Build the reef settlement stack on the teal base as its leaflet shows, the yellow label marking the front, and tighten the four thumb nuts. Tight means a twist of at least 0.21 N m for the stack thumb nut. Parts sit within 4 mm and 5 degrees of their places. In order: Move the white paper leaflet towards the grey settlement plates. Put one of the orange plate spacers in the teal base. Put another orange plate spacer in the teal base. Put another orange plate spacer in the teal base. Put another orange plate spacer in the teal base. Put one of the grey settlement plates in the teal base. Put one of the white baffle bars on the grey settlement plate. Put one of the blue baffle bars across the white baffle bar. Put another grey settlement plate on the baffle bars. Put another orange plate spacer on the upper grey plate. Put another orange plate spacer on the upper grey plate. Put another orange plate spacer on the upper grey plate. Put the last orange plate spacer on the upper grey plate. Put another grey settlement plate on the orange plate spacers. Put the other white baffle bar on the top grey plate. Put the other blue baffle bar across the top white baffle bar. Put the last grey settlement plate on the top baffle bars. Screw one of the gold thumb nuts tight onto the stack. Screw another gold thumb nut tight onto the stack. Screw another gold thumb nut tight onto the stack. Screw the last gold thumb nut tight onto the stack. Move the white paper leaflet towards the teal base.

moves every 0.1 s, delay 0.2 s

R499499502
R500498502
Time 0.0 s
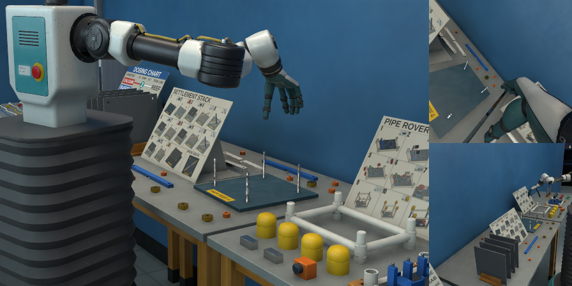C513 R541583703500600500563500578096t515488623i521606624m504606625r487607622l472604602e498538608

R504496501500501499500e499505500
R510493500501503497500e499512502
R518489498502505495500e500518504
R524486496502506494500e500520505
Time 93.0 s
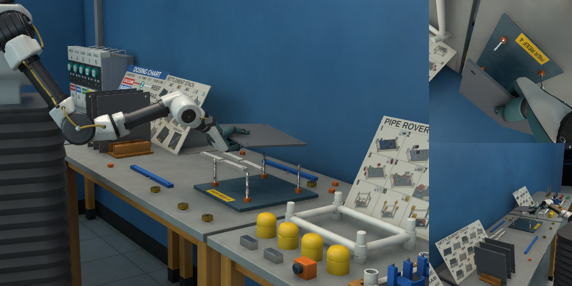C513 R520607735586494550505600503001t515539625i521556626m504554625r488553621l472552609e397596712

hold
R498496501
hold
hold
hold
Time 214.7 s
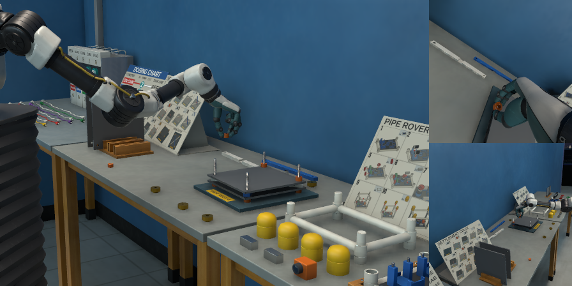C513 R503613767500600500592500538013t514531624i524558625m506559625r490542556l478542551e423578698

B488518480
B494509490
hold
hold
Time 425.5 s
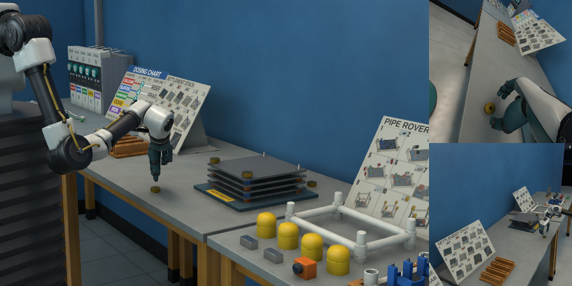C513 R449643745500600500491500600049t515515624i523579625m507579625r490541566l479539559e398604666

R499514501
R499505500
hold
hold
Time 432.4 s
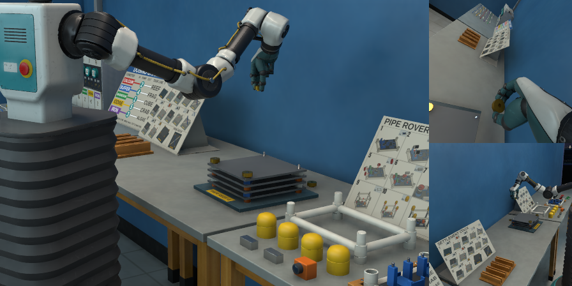C513 R532573770500600500476500597025t514526624i524566625m506566625r490543556l478542551e484561705

R499499499
R499503499e501504500
R499510499e502511500
R498517500e502519500
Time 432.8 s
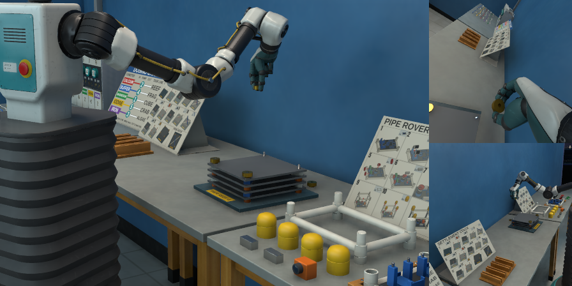C513 R532573771500600500476500597025t514526624i524566625m506566625r490543556l478542551e484561705

R498521500e502523500
R498526500e502526499
R498524500e502525499
R498518500500500500500e503522500
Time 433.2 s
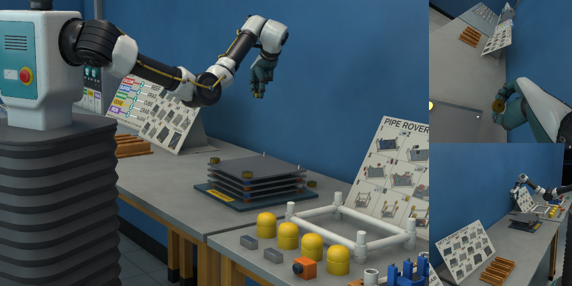C513 R532582771500600500476500597025t514526624i524566625m506566625r490543556l478542551e485571705

R498516499e503521501
R498517499e503522500
R499518500e503522500
R499518500e504522501
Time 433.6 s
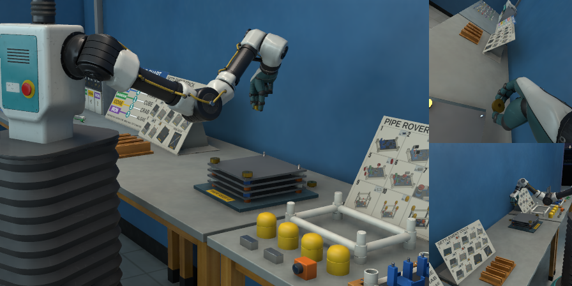C513 R532590771500600500476500597025t514526624i524566625m506566625r490543556l478542551e485578705

R499519500e504523500
R498519499e504524500
R498518499e504524500
R498519499e504524500
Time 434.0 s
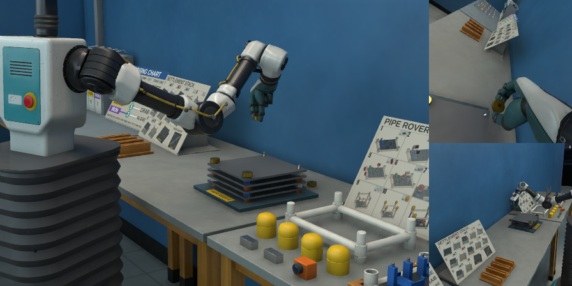C513 R532600771500600500476500597025t514526624i524566625m506566625r490543556l478542551e486591705

R499518500e504523500
R499517499e505523500
R498517499e505524500
R498514499e506523501
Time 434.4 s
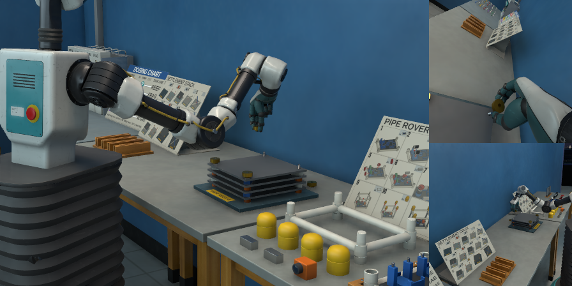C513 R532609771500600500476500597024t515526624i524566625m506565624r490543556l478542551e488601705

R498509500e506519501
hold
R498497499
hold
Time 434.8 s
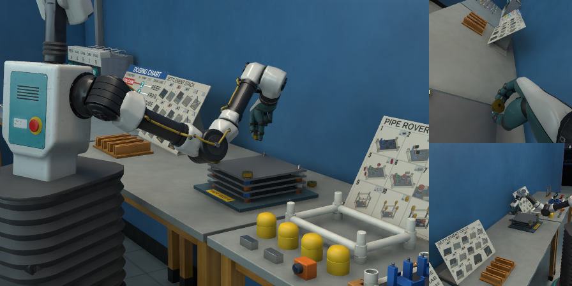C513 R532614771500600500476500597024t515526624i524566625m506565624r490543556l478542551e489608705

hold
hold
hold
R509502505498501502500
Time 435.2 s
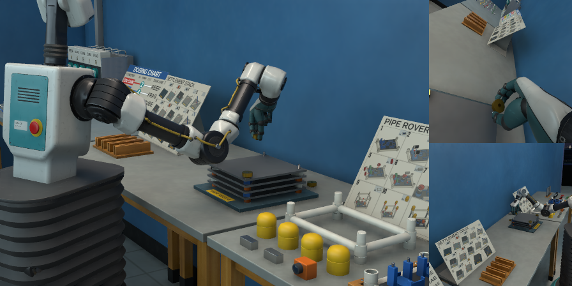C513 R532614770500600500476500597024t515526624i524566625m506565624r490543556l478542551e490608705

R516505509497502503500
R515510509499501501500
R509514506502499497500
R504510503503499496500
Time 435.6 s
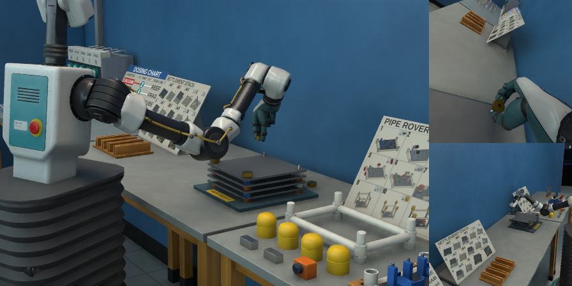C513 R536616773497600497477502597024t515526624i524566625m506565624r490543556l478542551e490604709

hold
hold
hold
R497504499
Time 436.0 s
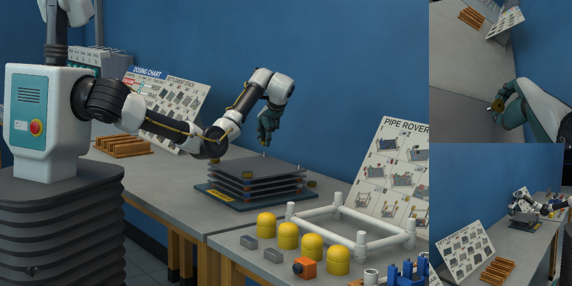C513 R538619774500600500476500597024t515526624i524566625m506565624r490543556l478542551e490605708

R496510499
R497512499
R498509499
R498507499
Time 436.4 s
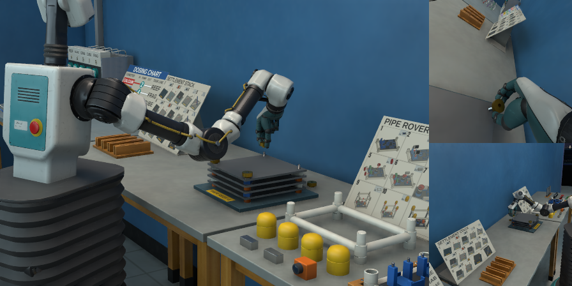C513 R538622774500600500476500597024t515526624i524566625m506565624r490543556l478542551e489607708

R498507500
hold
hold
hold
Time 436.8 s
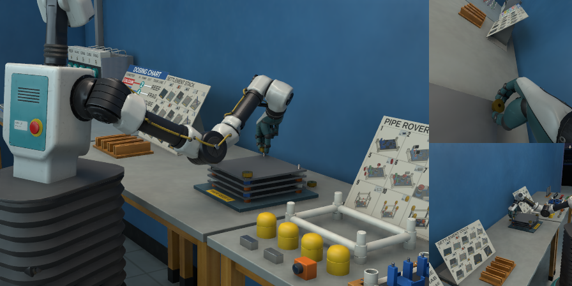C513 R537626774500600500476500597024t515526624i524566625m506565624r490543556l478542551e488609707

R498501499
R498503499500504500500
R498502499500522500500
R498499500500542500500
